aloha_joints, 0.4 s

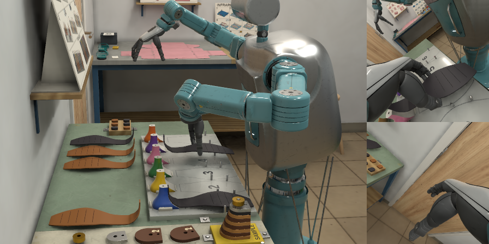R joints 114 81 -70 117 82 -85 36, 503 -378 210, 0 0 -100, 100 0 0, 96, tips 15 -12 123, 24 105 124, 6 106 125. L joints 104 78 -90 121 123 -70 -51, 386 255 63, -14 0 -99, 0 100 0, 60, tips 15 -7 124, 24 -84 125, 6 -80 125. Torso joints 167. Base. Camera 600 1602 602, -12 -94 -32, -99 12 2
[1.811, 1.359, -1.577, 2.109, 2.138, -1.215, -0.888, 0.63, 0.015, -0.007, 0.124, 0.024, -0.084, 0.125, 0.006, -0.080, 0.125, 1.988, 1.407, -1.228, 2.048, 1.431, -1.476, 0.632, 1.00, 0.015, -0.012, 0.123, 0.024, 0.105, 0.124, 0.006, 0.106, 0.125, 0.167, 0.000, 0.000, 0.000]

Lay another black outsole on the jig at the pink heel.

[1.768, 1.333, -1.593, 2.058, 2.133, -1.190, -0.924, 0.48, 0.016, -0.013, 0.124, 0.023, -0.080, 0.125, 0.006, -0.078, 0.125, 1.988, 1.407, -1.228, 2.048, 1.431, -1.475, 0.632, 1.00, 0.015, -0.012, 0.123, 0.024, 0.105, 0.124, 0.006, 0.106, 0.125, 0.167, 0.000, 0.000, 0.000]
